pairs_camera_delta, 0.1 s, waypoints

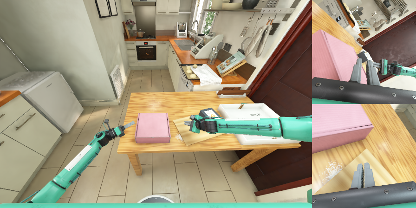R 223 141 772, -43 9 90, 31 -92 24, 4. L -164 133 727, 83 -41 38, 34 -17 -92, 12. Base. Head 0 42. Camera 750, 0 -74 -67

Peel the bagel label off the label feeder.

R: position x=+55 y=-6 z=+8 rotation rx=+5.6 ry=-2.2 rz=-3.9 | L: position x=+5 y=-10 z=+4 rotation rx=-11.1 ry=-2.8 rz=-6.9 grip=-1 | base forward=+0 left=+0 turn_left=+0.0 | head pan=-0.6 tilt=+0.4
